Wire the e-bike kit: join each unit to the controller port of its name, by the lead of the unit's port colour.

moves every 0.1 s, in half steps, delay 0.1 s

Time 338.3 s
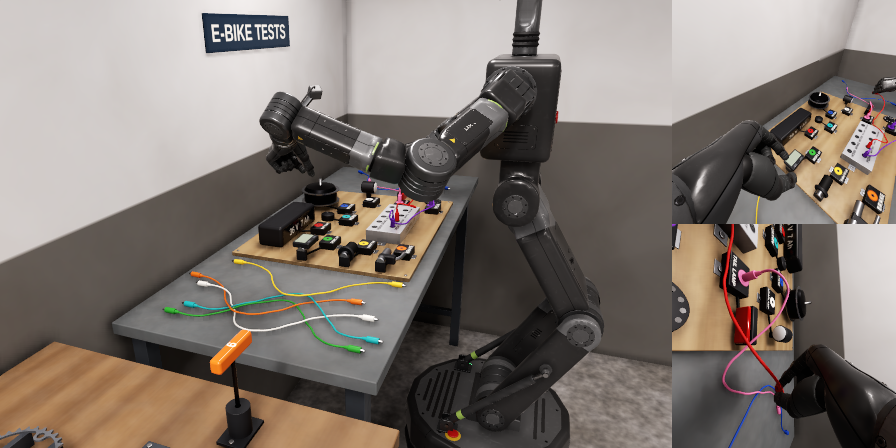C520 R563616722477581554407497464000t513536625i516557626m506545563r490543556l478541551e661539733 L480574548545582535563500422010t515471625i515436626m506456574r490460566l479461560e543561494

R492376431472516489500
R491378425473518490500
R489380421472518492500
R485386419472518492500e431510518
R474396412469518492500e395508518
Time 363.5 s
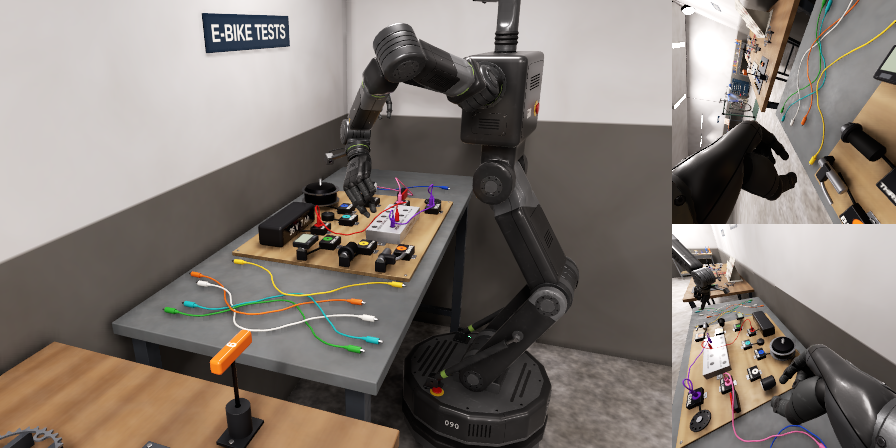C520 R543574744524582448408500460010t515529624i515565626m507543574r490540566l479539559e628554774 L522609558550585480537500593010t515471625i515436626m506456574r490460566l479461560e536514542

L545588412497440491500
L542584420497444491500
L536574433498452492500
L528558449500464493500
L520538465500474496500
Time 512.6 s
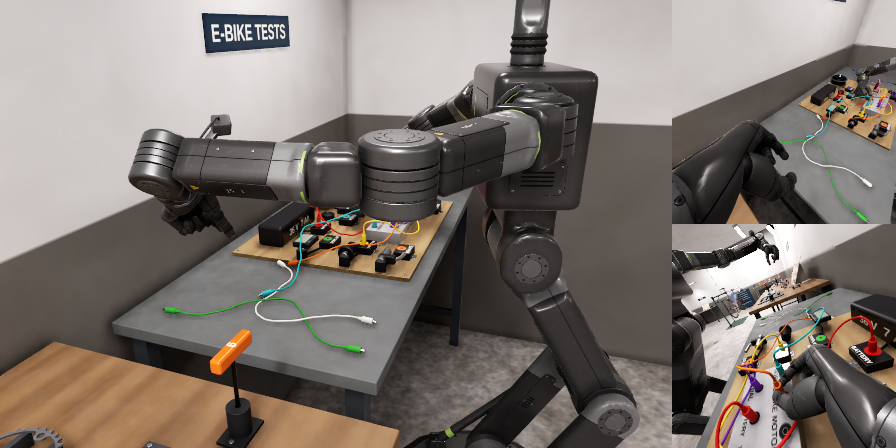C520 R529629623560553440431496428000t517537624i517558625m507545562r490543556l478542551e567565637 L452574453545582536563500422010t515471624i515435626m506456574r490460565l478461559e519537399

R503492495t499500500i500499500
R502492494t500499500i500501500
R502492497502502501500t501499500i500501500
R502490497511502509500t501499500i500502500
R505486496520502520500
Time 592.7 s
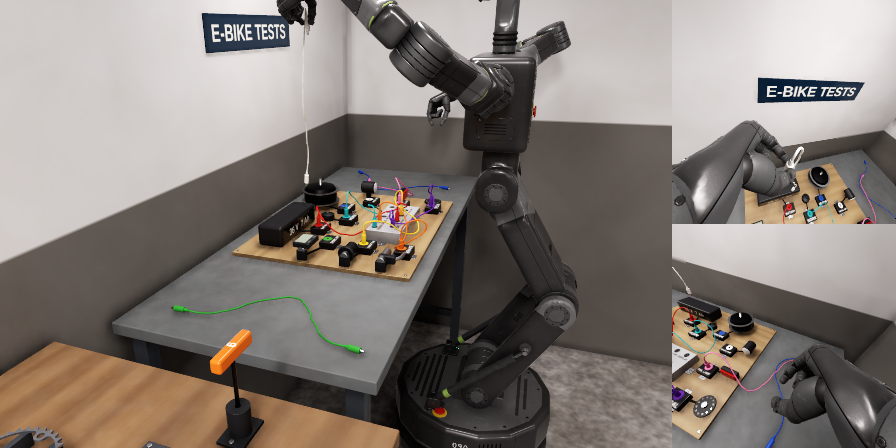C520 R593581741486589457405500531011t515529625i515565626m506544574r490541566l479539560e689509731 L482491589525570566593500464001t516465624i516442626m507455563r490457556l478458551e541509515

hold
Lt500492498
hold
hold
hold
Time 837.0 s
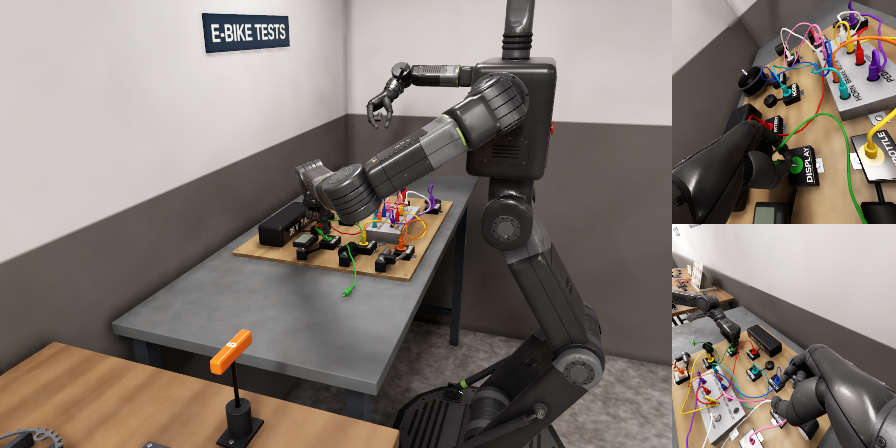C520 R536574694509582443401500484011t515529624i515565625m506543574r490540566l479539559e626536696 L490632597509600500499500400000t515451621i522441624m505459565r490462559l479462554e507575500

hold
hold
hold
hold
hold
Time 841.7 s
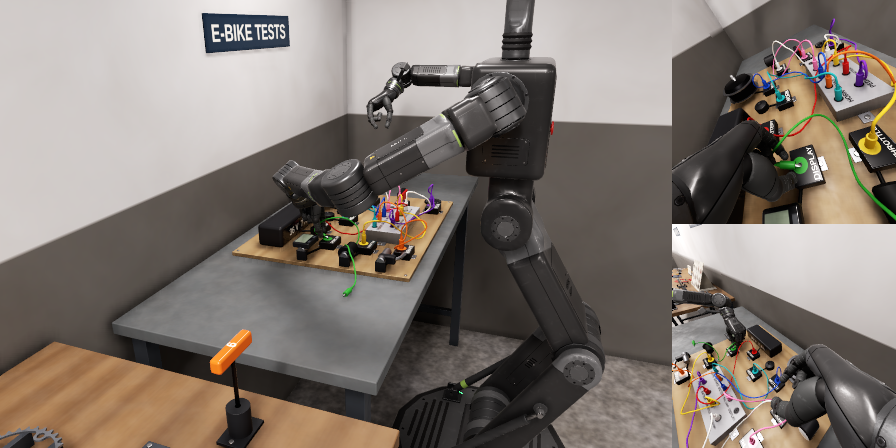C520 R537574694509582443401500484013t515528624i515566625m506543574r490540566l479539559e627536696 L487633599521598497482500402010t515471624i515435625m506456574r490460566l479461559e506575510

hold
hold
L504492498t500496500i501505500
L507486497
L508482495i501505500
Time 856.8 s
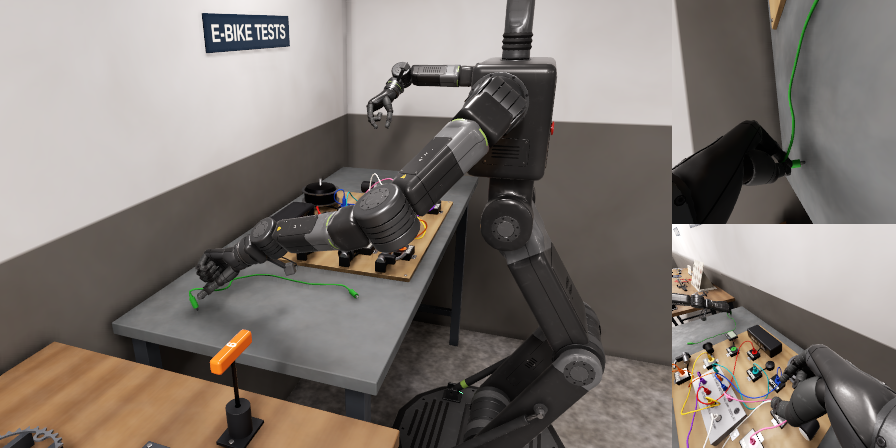C520 R537574694509582443401500484013t515528624i515566625m506543574r490540566l479539559e627536696 L421637514436567462551500414000t510457625i517451625m507455563r490457556l478458551e522576467

hold
hold
hold
hold
hold
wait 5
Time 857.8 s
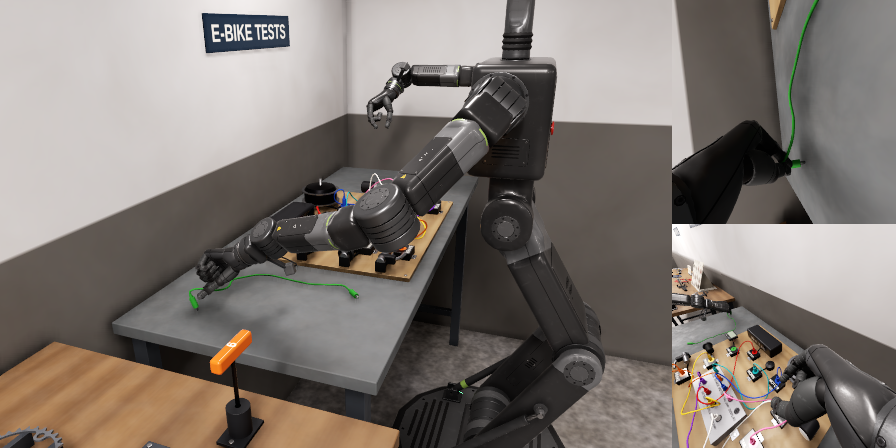C520 R537574694509582443401500484013t515528624i515566625m506543574r490540566l479539559e627536696 L421637514436567462551500414000t510457625i517451625m507455563r490457556l478458551e522576467

hold
hold
hold
hold
hold
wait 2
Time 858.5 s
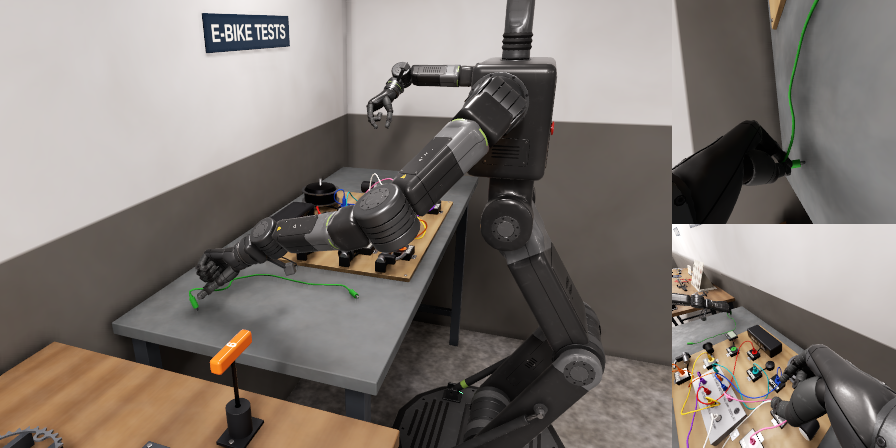C520 R537574694509582443401500484013t515528624i515566625m506543574r490540566l479539559e627536696 L421637514436567462551500414000t510457625i517451625m507455563r490457556l478458551e522576467

hold
hold
hold
hold
hold
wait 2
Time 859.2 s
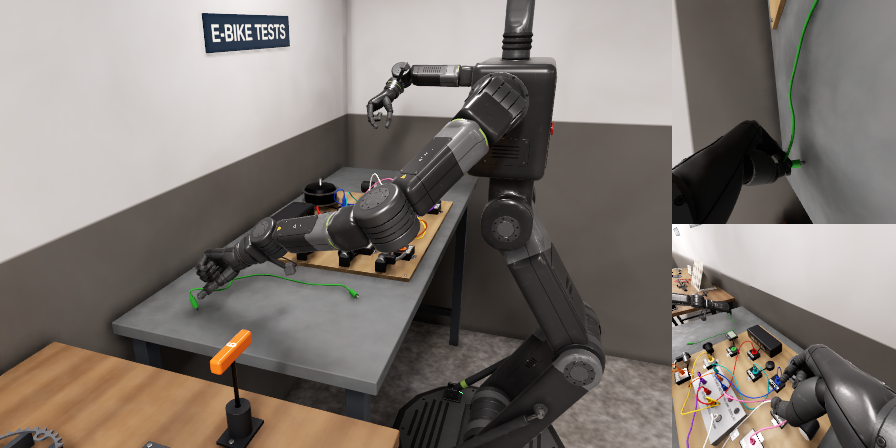C520 R537574694509582443401500484013t515528624i515566625m506543574r490540566l479539559e627536696 L421637514436567462551500414000t510457625i517451625m507455563r490457556l478458551e522576467

hold
hold
hold
hold
hold
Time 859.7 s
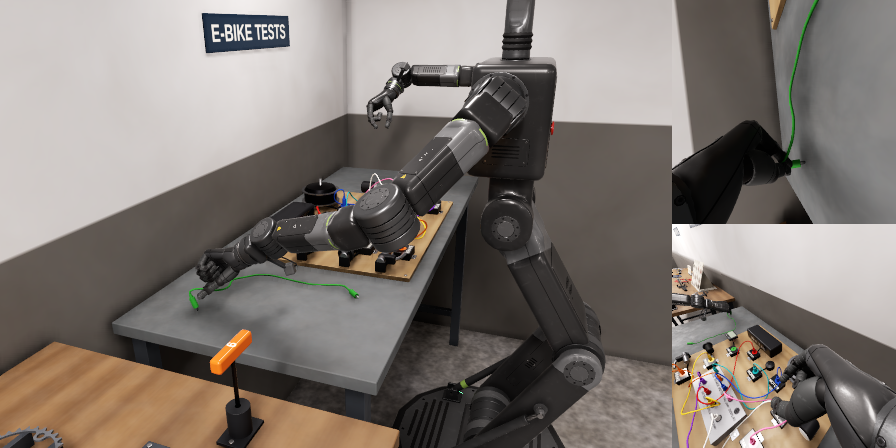C520 R537574694509582443401500484013t515528624i515566625m506543574r490540566l479539559e627536696 L421637514436567462551500414000t510457625i517451625m507455563r490457556l478458551e522576467

hold
hold
hold
hold
hold
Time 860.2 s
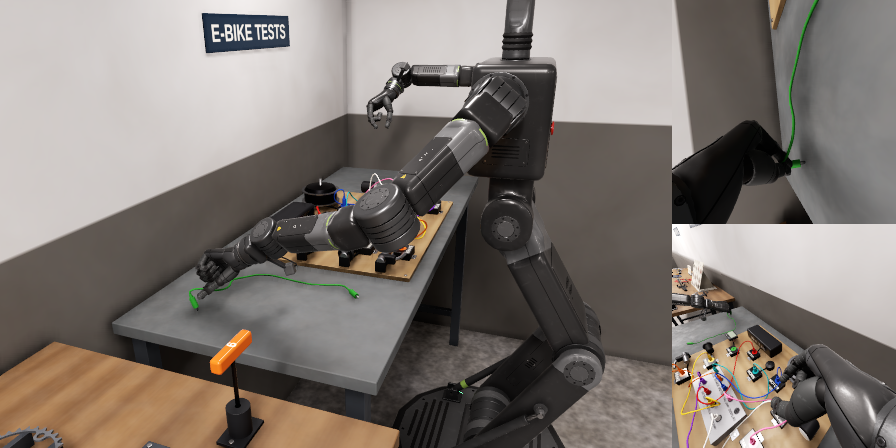C520 R537574694509582443401500484013t515528624i515566625m506543574r490540566l479539559e627536696 L421637514436567462551500414000t510457625i517451625m507455563r490457556l478458551e522576467

hold
hold
hold
hold
hold
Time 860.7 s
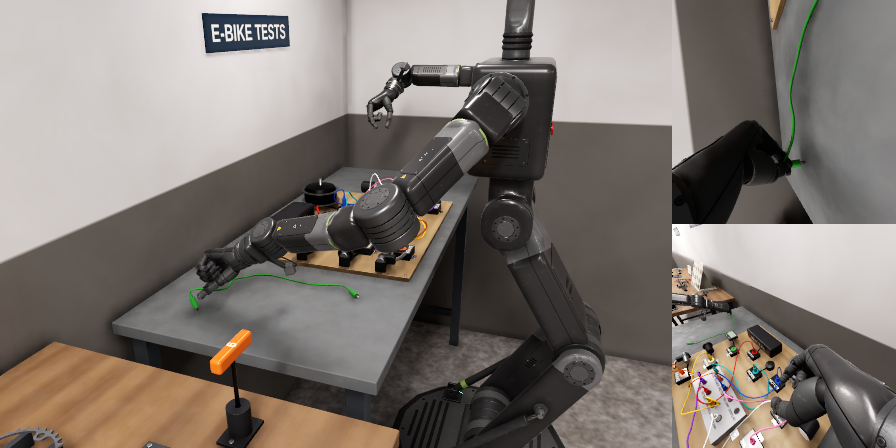C520 R537574694509582443401500484013t515528624i515566625m506543574r490540566l479539559e627536696 L421637514436567462551500414000t510457625i517451625m507455563r490457556l478458551e522576467

hold
hold
hold
hold
hold
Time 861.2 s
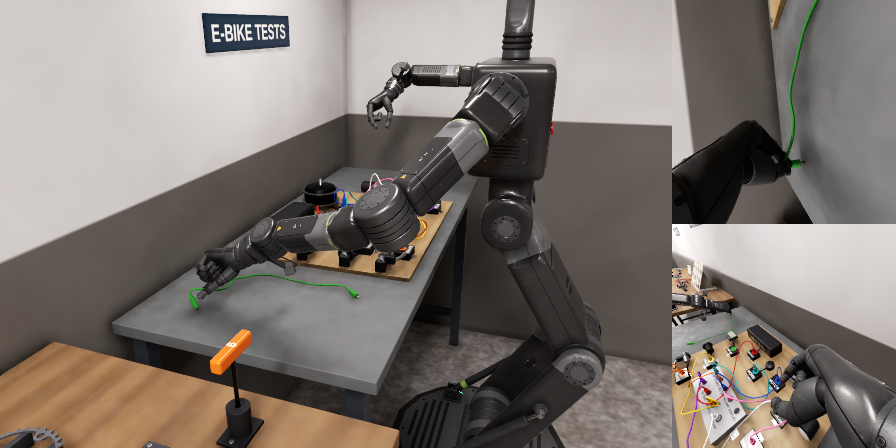C520 R537574694509582443401500484013t515528624i515566625m506543574r490540566l479539559e627536696 L421637514436567462551500414000t510457625i517451625m507455563r490457556l478458551e522576467

hold
hold
hold
hold
hold
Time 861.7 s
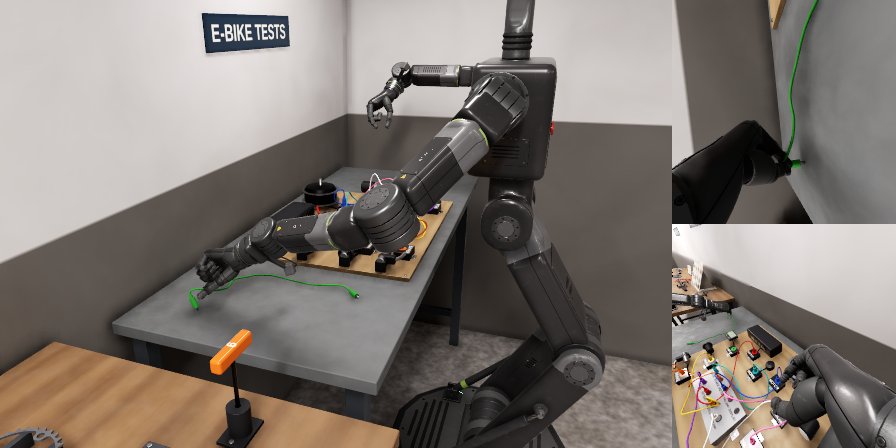C520 R537574694509582443401500484013t515528624i515566625m506543574r490540566l479539559e627536696 L421637514436567462551500414000t510457625i517451625m507455563r490457556l478458551e522576467

hold
hold
hold
hold
L507500500
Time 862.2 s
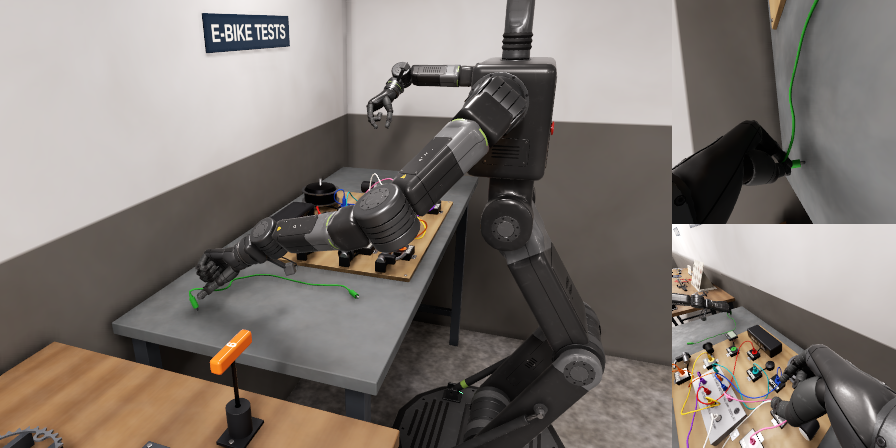C520 R537574694509582443401500484013t515528624i515566625m506543574r490540566l479539559e627536696 L421637514436567462551500414000t510457625i517451625m507455563r490457556l478458551e522576467

L513502501
L518506502e504498493
L519506503502500497500e503496492
L524508504503500495500
L526510505505500492500
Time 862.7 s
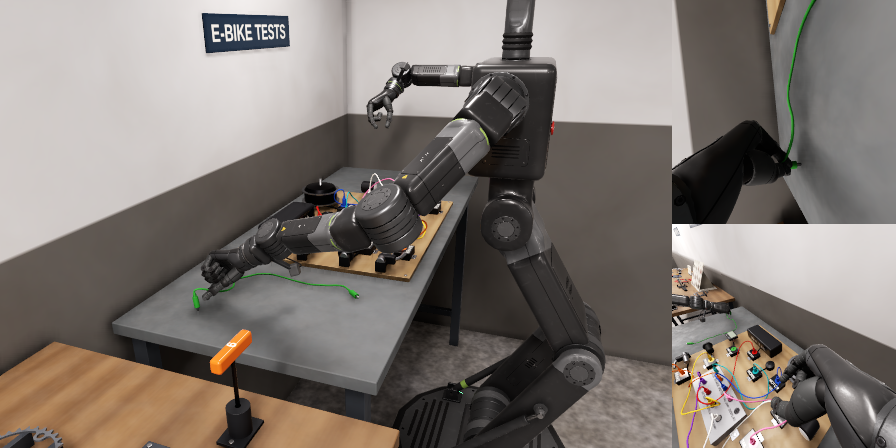C520 R537574694509582443401500484013t515528624i515566625m506543574r490540566l479539559e627536696 L425638515438569463551500414000t510457625i517451625m507455563r490457556l478458551e523576465

L527512506505500492500
L528510504505500492500
L532510506505500492500
L534510506505500492500
L536508507505500492500
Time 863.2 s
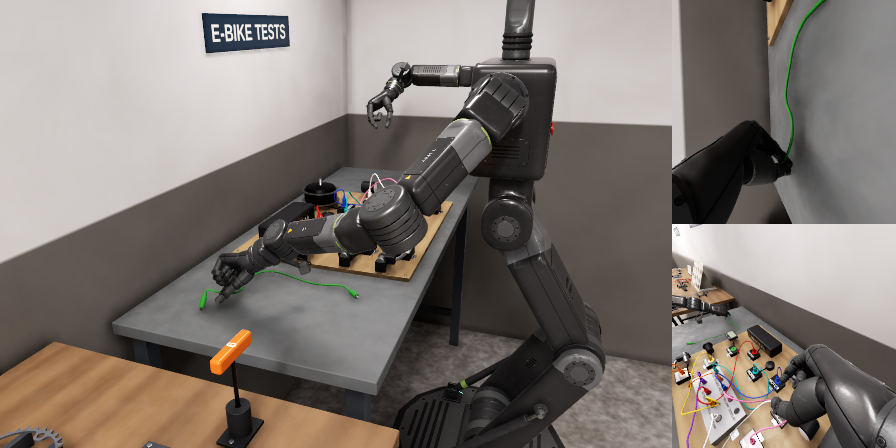C520 R537574694509582443401500484013t515528624i515566625m506543574r490540566l479539559e627536696 L432642517443574466551500414000t510457625i517451625m507455563r490457556l478458551e525575463

L536506507504500493500
L533502507
L530502505
L519500503
hold
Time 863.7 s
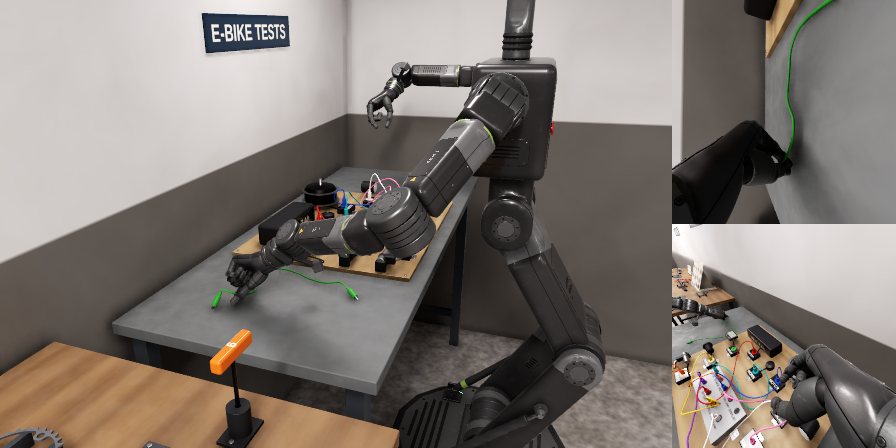C520 R537574694509582443401500484013t515528624i515566625m506543574r490540566l479539559e627536696 L439643518445577467551500414000t510457625i517451625m507455563r490457556l478458551e527576460

hold
hold
hold
hold
hold
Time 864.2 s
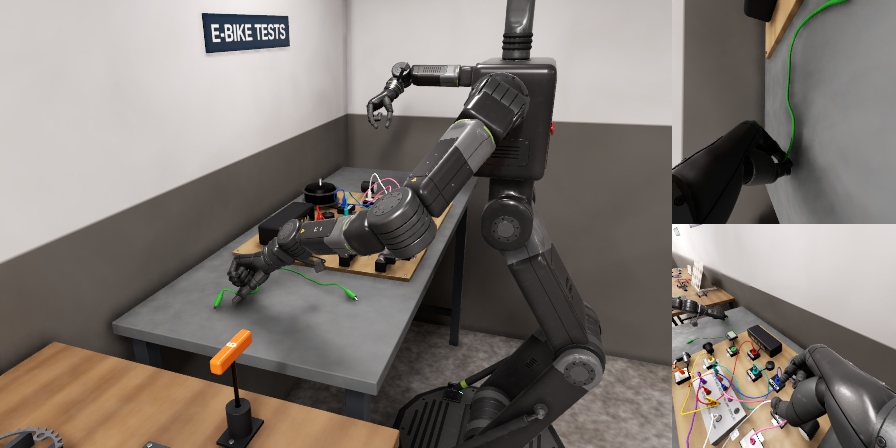C520 R537574694509582443401500484013t515528624i515566625m506543574r490540566l479539559e627536696 L440643518445577467551500414000t510457625i517451625m507455563r490457556l478458551e527576460

hold
hold
hold
hold
Lt506486495i502512495m500500502r500501502l500501501
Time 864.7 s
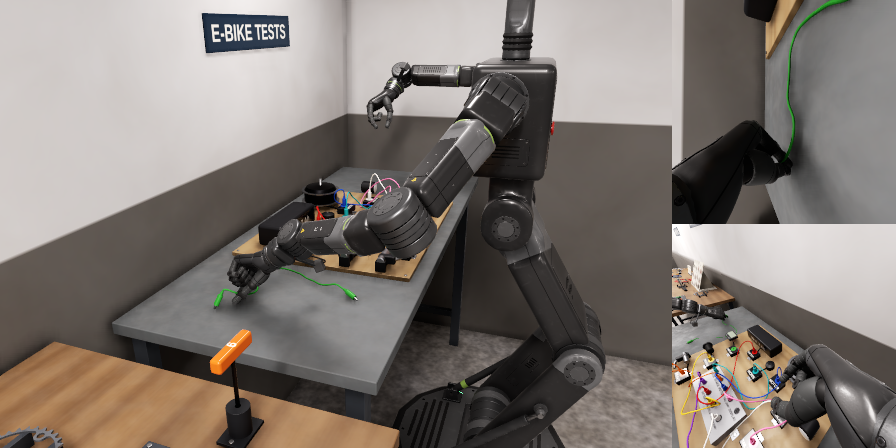C520 R537574694509582443401500484013t515528624i515566625m506543574r490540566l479539559e627536696 L440643518445577467551500414000t510457625i517451625m507455563r490457556l478458551e527576460

Lt506504499i500494500m500502504r500501504l501503503
Lt505516500i498482501m500501507r500502508l501502507
Lt505517499i498482500m500500506
Lt502513500m500500505l500500504
Lt500506500m499499503r500500502l500500502
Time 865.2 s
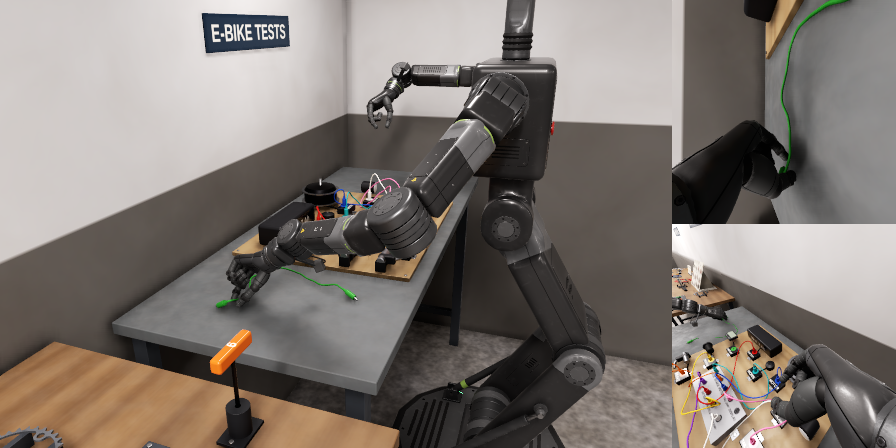C520 R537574694509582443401500484013t515528624i515566625m506543574r490540566l479539559e627536696 L440643518445577467551500414013t515473624i515433625m507456571r490459564l479461558e527576460

Lm500500502r500500502
Lm500500502
hold
hold
Lm500500501
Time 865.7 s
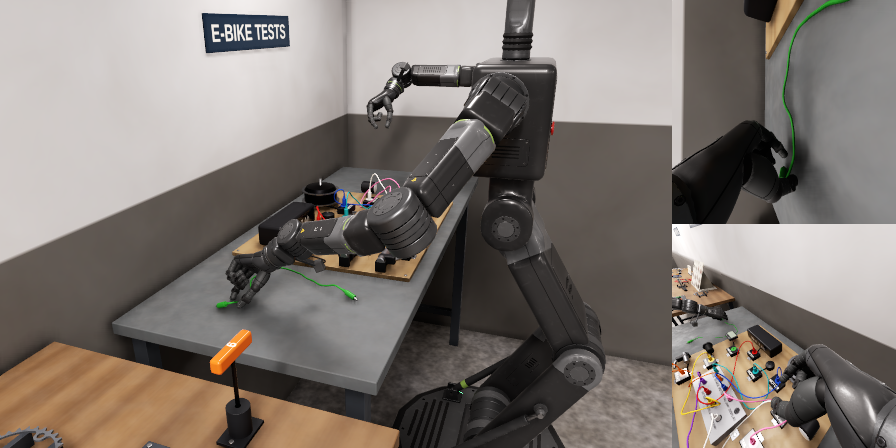C520 R537574694509582443401500484013t515528624i515566625m506543574r490540566l479539559e627536696 L440643518445577467551500414016t515475625i515431625m507456574r490460566l479461559e527576460

hold
hold
hold
hold
L501496498
L499488497503500495500
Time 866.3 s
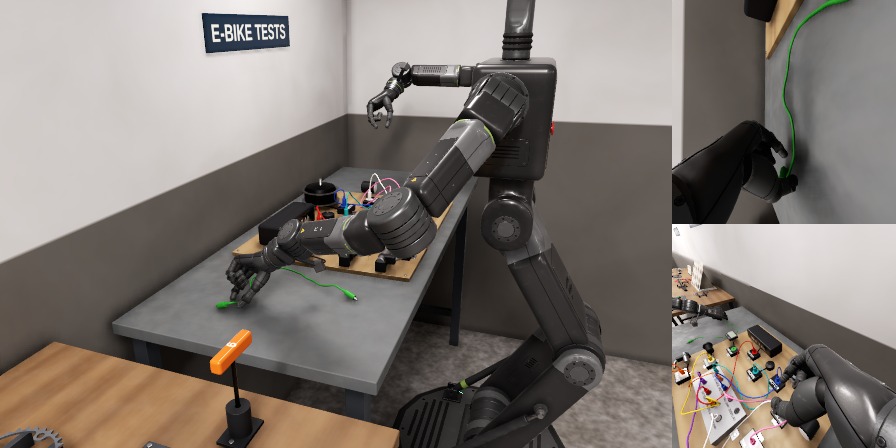C520 R537574694509582443401500484013t515528624i515566625m506543574r490540566l479539559e627536696 L440643518445577467551500414016t515475625i515431625m507456574r490460566l479461559e527576460

L498478496506500487500
L493470496510500480500
L489466495514498478500
L483468494516496475500
L479472496517494473500
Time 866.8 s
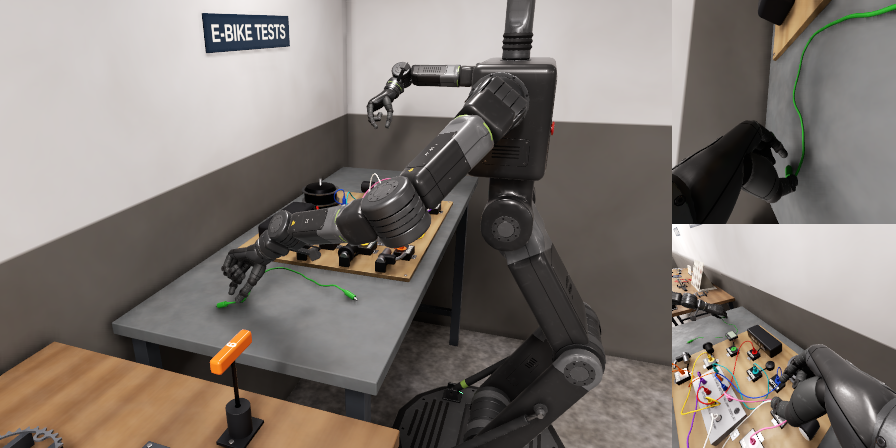C520 R537574694509582443401500484013t515528624i515566625m506543574r490540566l479539559e627536696 L438638518455585473552500415016t515475625i515431625m507456574r490460566l479461559e523567459

L475474498518494471500
L476478501518494471500
L477480499518494476500
L484486499515494481500
L493490500508496488500
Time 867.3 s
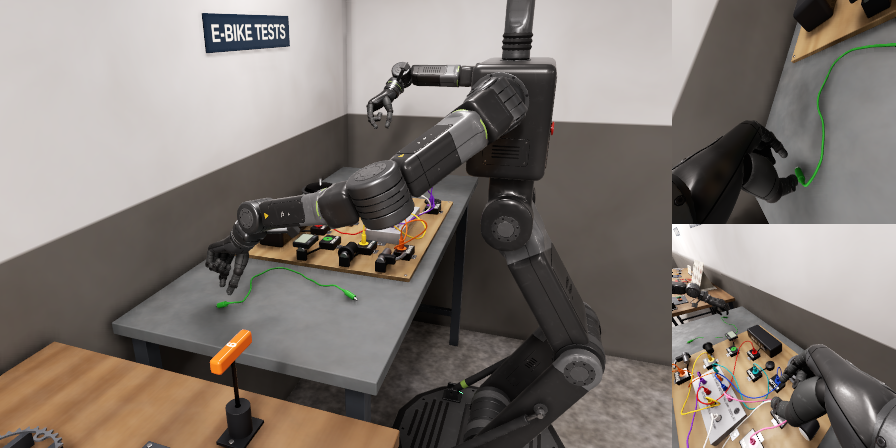C520 R536574694509582443401500484013t515528624i515566625m506543574r490540566l479539559e627536696 L433633518476596484556500417016t515475625i515431625m507456574r490460566l479461559e517563463

L498494499503498495500
L501496498501500498500
L501498498
hold
hold
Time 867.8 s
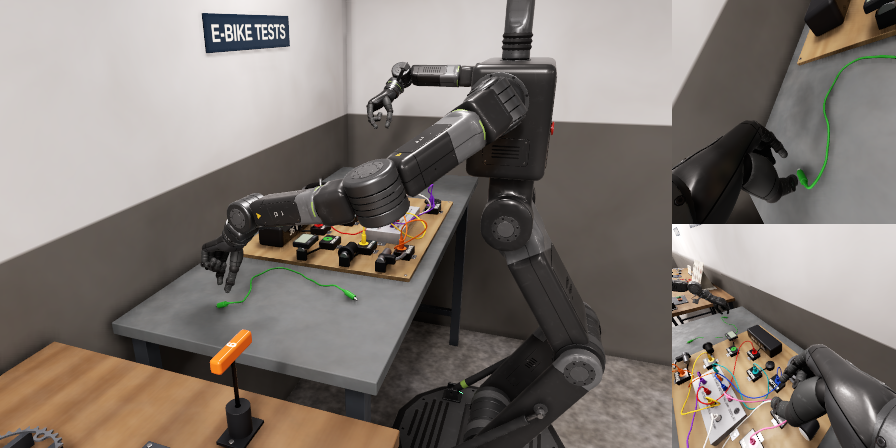C520 R537574694509582443401500484013t515528624i515566625m506543574r490540566l479539559e627536696 L433632518480597486557500418016t515475625i515431625m507456574r490460566l479461559e517563464

L502498497498510503500t500499500i500502500
L503498495497522508500t501491498i501507498m500500499r500500499
L505498492495532511500t500497500i500501500m499500500r500501500e505494492
L506498490495536511500t500495499i500504499r500501500
L506498490496542514500t501487496i502513497m500500498r500500498l500500498
L506500490497546515500t500501500i500499500m500500501r500499500l500500501
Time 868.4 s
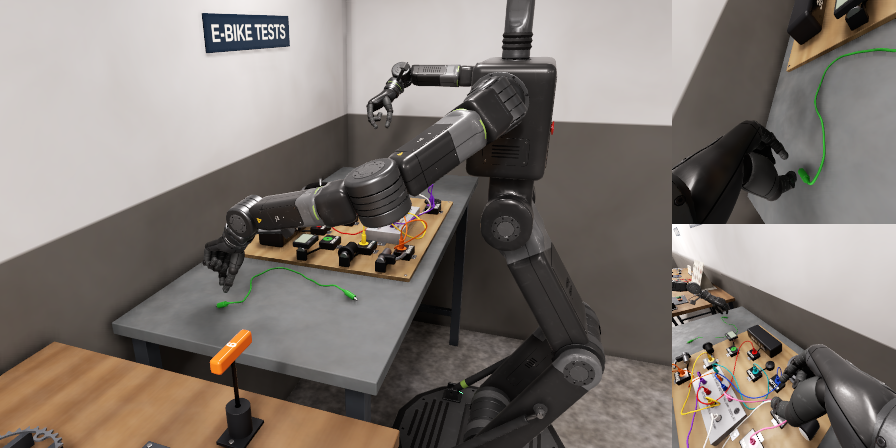C520 R537574694509582443401500484013t515528624i515566625m506543574r490540566l479539559e627536696 L433632517471595488538500408008t515469624i515436624m506456574r490460566l479461559e518563462

L506500490498548518500t501492498i501506498m500500499r500499499l500500499
L505502489498548518500t499508502i498493502m500500501r500500501l500500501
L505504489498550518500i499496502
L506506487500550519500m500500501
L504506486503550518500t500503501
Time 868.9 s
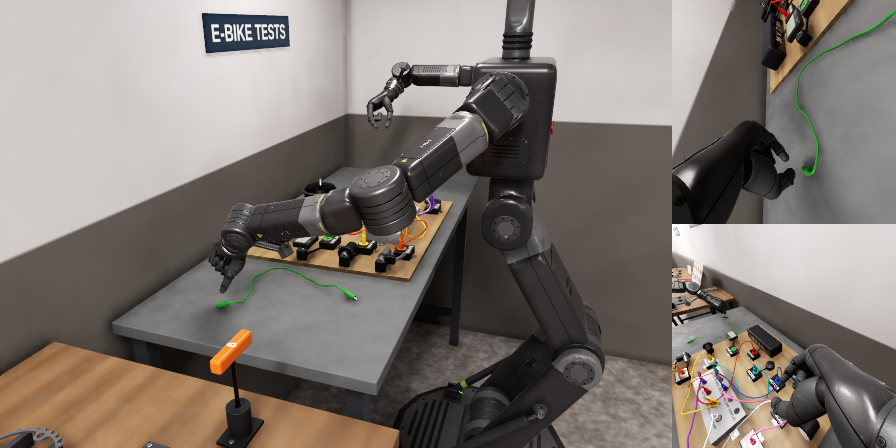C520 R537574694509582443401500484013t515528624i515566625m506543574r490540566l479539559e627536696 L433633515455590502499501400008t515469624i515436625m506456574r490460565l478461559e520567463

L506508487504548517500
L503508488505544515500
L502508489504540512500
L501506491505532510500
L502504494503526509500
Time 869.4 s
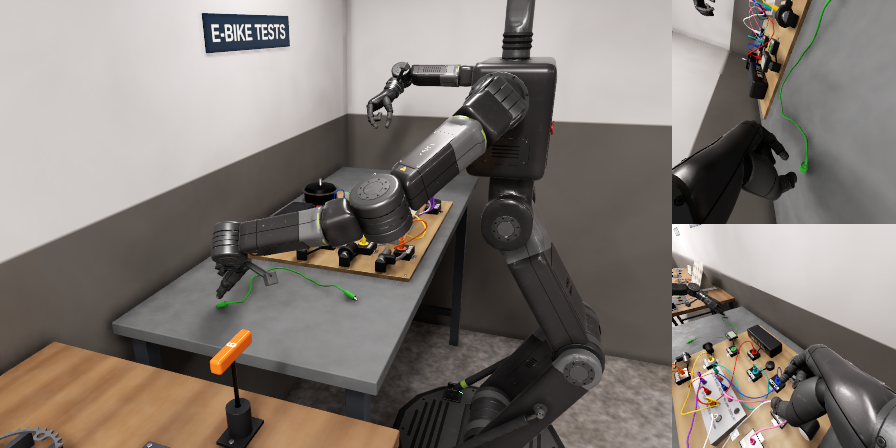C520 R537574693509582443401500484013t515528624i515566625m506543574r490540566l479539559e627536696 L434635513449583523463503407010t515471624i515436625m506456574r490460566l478461559e518572469

hold
L502500497501506503500
hold
hold
hold
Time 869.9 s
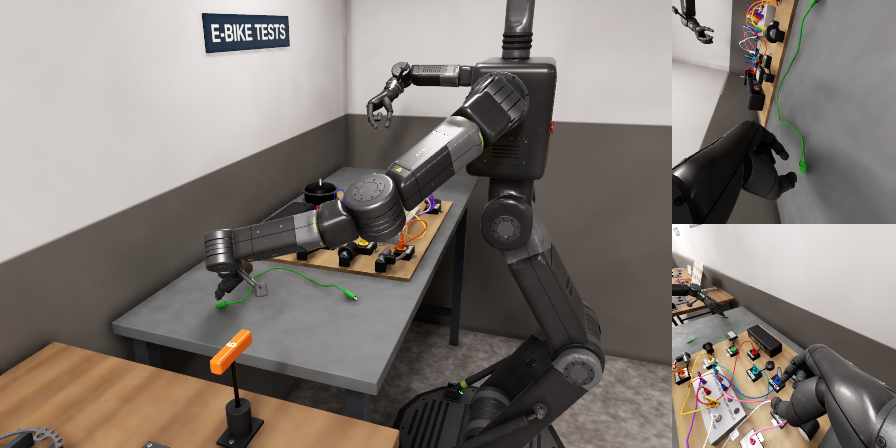C520 R537574694509582443401500484013t515528624i515566625m506543574r490540566l479539559e627536696 L434635513449581529454503411010t515471624i515436625m506456574r490460566l478461559e517572471

L499510497501502503500
L500520496503506507500
L499528494503510509500
L499528494505510510500
L499522497505508508500
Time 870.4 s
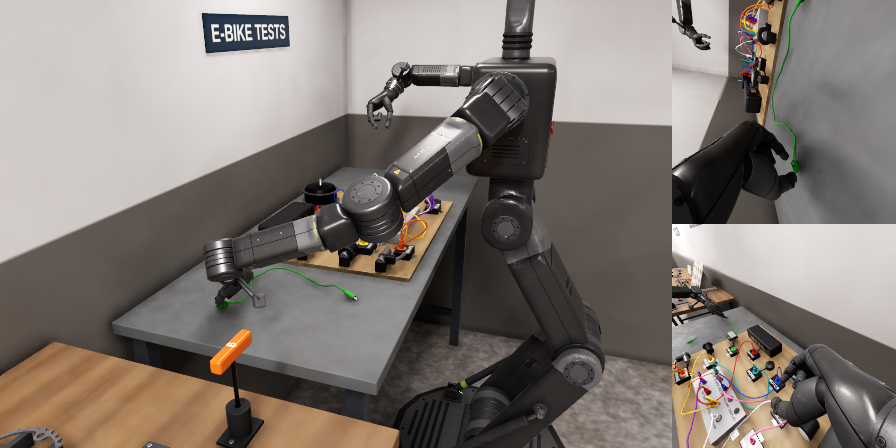C520 R537574694509582443401500484013t515528624i515566625m506543574r490540566l479539559e627536696 L433640512446577533450502414010t515471624i515436625m506456574r490460566l478461559e515574475

L502516497503506507500
hold
L501502498
hold
hold
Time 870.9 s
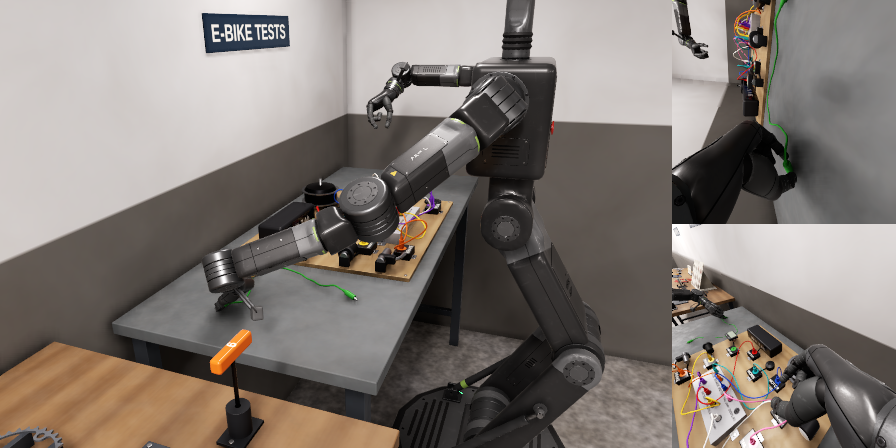C520 R537574694509582443401500484013t515528624i515566625m506543574r490540566l479539559e627536696 L433643512445575536447502415010t515471624i515436625m506456574r490460566l478461559e514575478

hold
hold
hold
L499498497
hold
L501498498
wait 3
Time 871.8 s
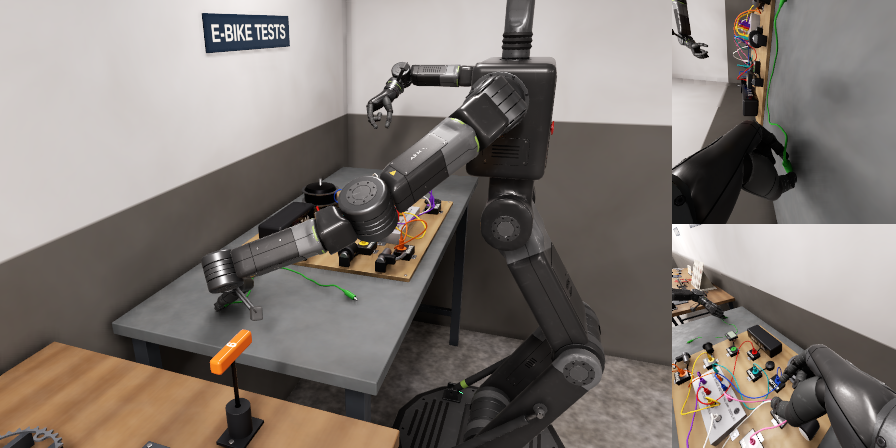C520 R537574694509582443401500484013t515528624i515566625m506543574r490540566l479539559e627536696 L433643512445575536447502415010t515471624i515436625m506456574r490460566l478461559e514575478

L503498499t500495500i500505500
L503498502
Lt500495500i500506500
Lt500495500i501506500
Lt500500499i500503500
Lt501489496i502512495m500500499r500500499l501500499
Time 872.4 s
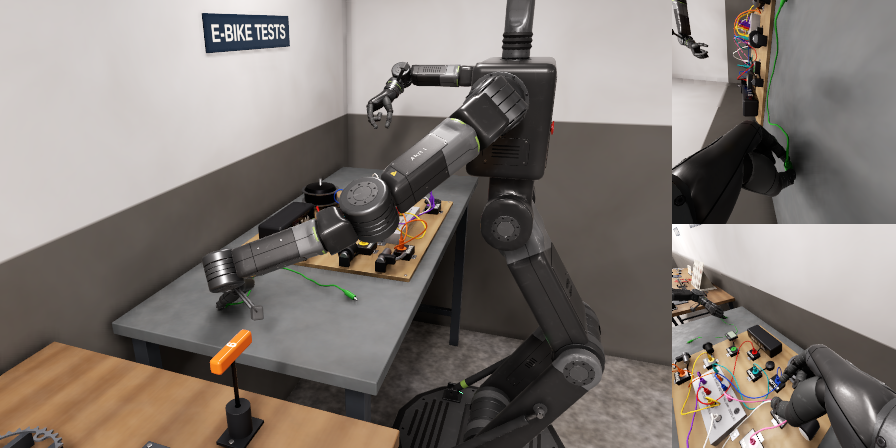C520 R537574694509582443401500484013t515528624i515566625m506543574r490540566l479539559e627536696 L434642513445575536447502415002t515466625i516441626m506456574r490460566l478461559e515575478

Lt502478491i504522490m500500497r500500497l501500497
Lt504469486i506528485
Li505527486m500500497r500500497l501500497
Lm500500497r500500497l501500498
L501496498t504471487m500500497l500500498
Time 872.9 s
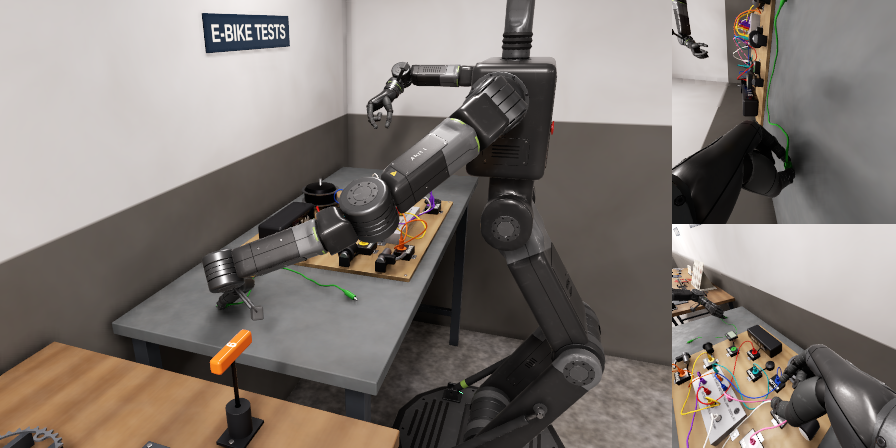C520 R537574694509582443401500484013t515528624i515566625m506543574r490540566l479539559e627536696 L434643513445575536447502415000t515465624i516443625m506456571r490460562l479461556e515575478

Lm500500497r500500497l500500498
hold
Lm500500497r500499497l500499498
hold
L503490499
L503474499499498497500m500500497r499499499l500499499
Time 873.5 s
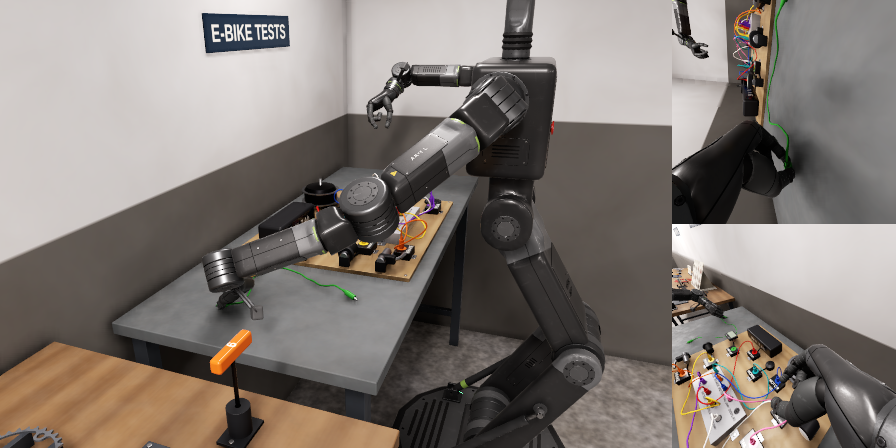C520 R537574694509582443401500484013t515528624i515566625m506543574r490540566l479539559e627536696 L433642513445575536447502415000t515465624i516443625m506456566r490459558l479460552e515575477

L502452501497496493500e506476461
L503430502495496490500
L518420509493496486500m500499499r500499499l500499499
L539418520489494481500
L560426532486492477500
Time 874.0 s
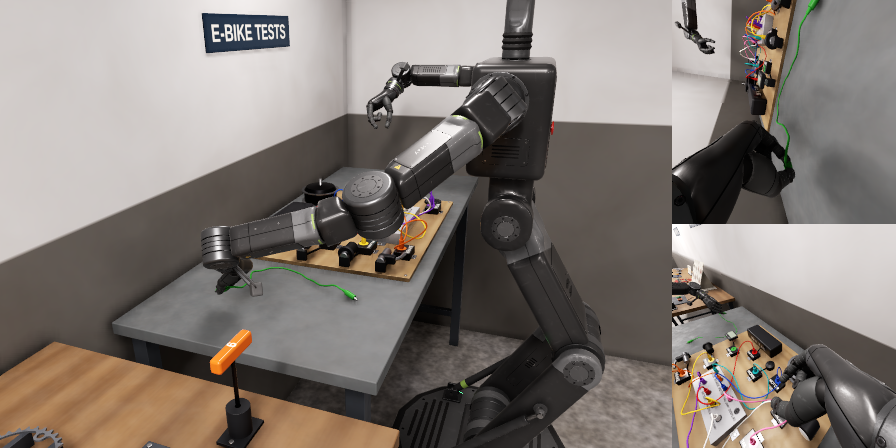C520 R536574694509582443401500484013t515528624i515566625m506543574r490540566l479539559e627536696 L435629514450581531450502413000t515465624i516443625m506455563r490458556l478458551e518568466

L573434542487492475500
L580442546487492475500
L581446548488492474500
L580448549488490474500
L579452551490490472500
